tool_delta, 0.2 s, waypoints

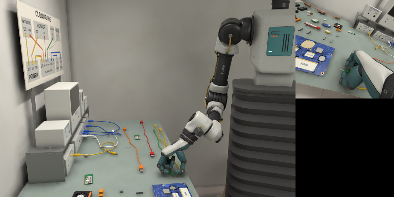R 88 463 801, -1 96 -26, -100 0 5, 9, tips 17 30 107, 17 65 108, 6 44 74, -10 40 66, -22 39 59. Base. Camera 470, 0 21 98, 100 0 0

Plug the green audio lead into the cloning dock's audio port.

R500500505500500500501t499500500i500500501m500500500r500500500l500500500 B500500500
